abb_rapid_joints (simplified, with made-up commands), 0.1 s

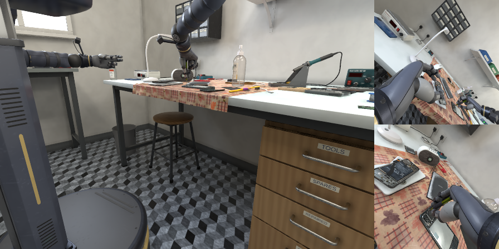R joints 65 48 -97 106 18 -47 75, 556 -162 817, 15 4 -99, 96 23 16, 3, tips 15 38 124, 24 57 126, 6 55 125, -10 42 58, -21 41 52. L joints -17 27 7 103 120 -36 -3, 470 230 905, 29 -96 0, -96 -29 0, 35, tips 15 -22 124, 24 -72 125, 6 -72 125, -10 -40 66, -22 -39 59. Torso joints 703. Base. Camera -283 -670 856, 82 49 -29, 52 -86 0
T_ROB_R: MoveAbsJ [65.0,48.3,-96.9,105.9,18.4,-47.5,75.4], v10, fine, tool0;
T_ROB_R: g_MoveTo 3.0;
T_ROB_R: Set_thumb [14.6,38.0,123.9];
T_ROB_R: Set_index [24.4,57.1,125.5];
T_ROB_R: Set_middle [5.9,54.8,124.5];
T_ROB_R: Set_ring [-10.2,42.1,57.7];
T_ROB_R: Set_little [-21.4,40.9,52.4];
T_ROB_L: MoveAbsJ [-16.6,26.6,6.9,103.2,119.8,-36.2,-3.0], v10, fine, tool0;
T_ROB_L: g_MoveTo 34.9;
T_ROB_L: Set_thumb [15.4,-22.1,124.1];
T_ROB_L: Set_index [23.6,-72.0,125.2];
T_ROB_L: Set_middle [6.0,-71.9,125.3];
T_ROB_L: Set_ring [-9.7,-39.9,65.7];
T_ROB_L: Set_little [-21.6,-38.5,59.3];
Set_torso [703.3];
Set_base [0.0,0.0,0.0];

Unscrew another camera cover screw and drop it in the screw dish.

T_ROB_R: MoveAbsJ [66.0,49.2,-98.7,104.0,21.0,-40.9,70.3], v80, fine, tool0;
T_ROB_R: g_MoveTo 0.0;
T_ROB_R: Set_thumb [16.6,53.7,117.9];
T_ROB_R: Set_index [21.8,47.3,122.0];
T_ROB_R: Set_middle [5.9,51.3,123.1];
T_ROB_R: Set_ring [-10.2,42.7,56.6];
T_ROB_R: Set_little [-20.9,40.9,52.2];
T_ROB_L: MoveAbsJ [-16.4,26.7,6.8,103.1,119.7,-36.1,-2.9], v10, fine, tool0;
T_ROB_L: g_MoveTo 34.6;
T_ROB_L: Set_thumb [15.6,-22.1,124.4];
T_ROB_L: Set_index [23.6,-71.5,125.2];
T_ROB_L: Set_middle [6.0,-72.0,125.3];
T_ROB_L: Set_ring [-9.8,-39.9,65.7];
T_ROB_L: Set_little [-21.4,-39.0,58.7];
